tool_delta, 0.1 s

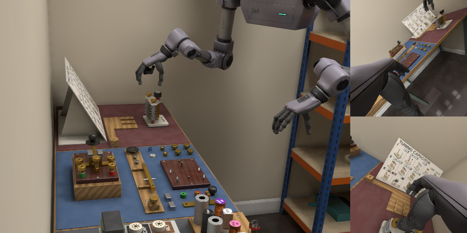R -84 506 1811, -5 100 0, -100 -5 -4, 68, tips 15 5 124, 24 89 125, 5 89 125, -11 40 66, -27 38 59. L 427 532 1381, -5 100 0, 100 5 0, 96, tips 15 12 123, 26 -105 124, 5 -106 125, -16 -106 122, -40 -102 103. Base. Camera 721, 2 34 94, 100 -5 0

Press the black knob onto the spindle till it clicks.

R525512495500500500502t500499500i500501500m500501500r500500499l500500500 L500500500500500500500 B500500500
